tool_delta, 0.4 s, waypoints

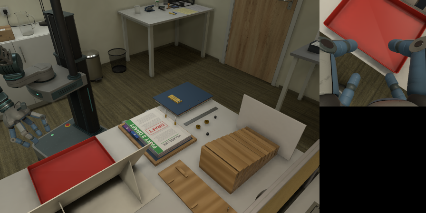R -541 698 737, 55 82 -18, -77 41 -49, 83, tips 0 -51 157, 52 0 157, 0 51 157, -51 0 157. Base. Camera 1597, 0 59 81, 100 1 0

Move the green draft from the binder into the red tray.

R501499501500500500501t500500500i500500500m500500500r500500500 B569505584
